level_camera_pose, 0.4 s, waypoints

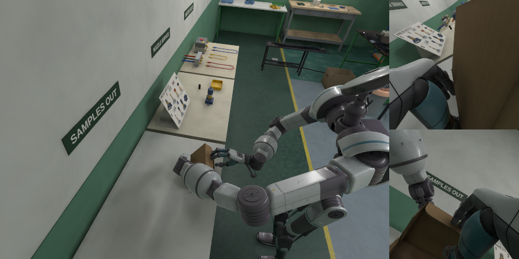R 181 1013 904, -88 48 7, -48 -88 4, 49, tips 21 24 153, 29 92 154, 6 93 154. L 4 1118 922, -1 99 17, 4 17 -98, 50, tips 23 -23 153, 29 -93 155, 6 -93 154. Base. Camera 1166, 4 65 76, 100 -6 0
R545753476412548507452412504049t500500500i500500500m500500500 L501780481499599517504517402050t500500500i500500500m500500500 B500500500

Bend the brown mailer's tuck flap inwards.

R547746476430571505429430506048i501500501m500497500 L501780481499599517504517402049t500499500
